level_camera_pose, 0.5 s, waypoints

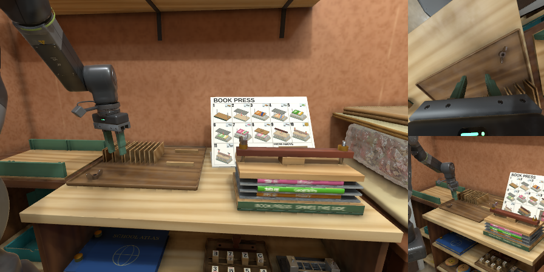R -282 204 630, 5 100 8, -89 1 46, 42. Base. Camera 1118, 0 24 97, 100 0 0
R429551407505600508411501546042 B500500500

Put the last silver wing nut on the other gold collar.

R405559411504599512404500528042
